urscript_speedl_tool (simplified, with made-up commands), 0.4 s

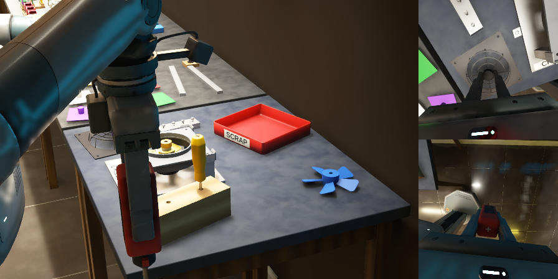R -96 420 685, 1 100 0, 23 0 -97, 42. L -284 733 1683, 0 100 0, 11 0 -99, 30. Base. Camera 777, -1 42 91, 100 3 0

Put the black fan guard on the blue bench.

right: speedl(in_tool([0.000, 0.000, 0.000, 0.00, 0.00, 0.00]), a=5)
right: rq_move(193)
left: speedl(in_tool([0.000, 0.000, -0.032, -0.01, -0.01, 0.00]), a=5)
left: rq_move(156)
set_base([0.000, 0.000, 0.000])
